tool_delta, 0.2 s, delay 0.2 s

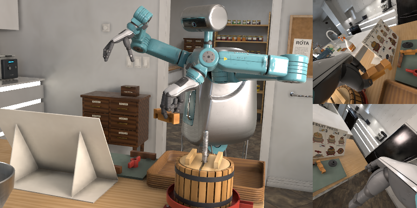R -165 83 1592, 0 100 0, -99 0 -14, 96, tips 15 -12 123, 21 106 124, 4 106 125. L 54 242 1158, -13 98 18, 82 0 58, 9, tips 16 -31 124, 16 -64 125, 6 -45 63. Base. Camera 506, 0 18 98, 100 -3 0

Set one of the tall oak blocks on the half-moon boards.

R500500500500500500500 L451505455507501466491t501487496i502512496m500500500 B500500500
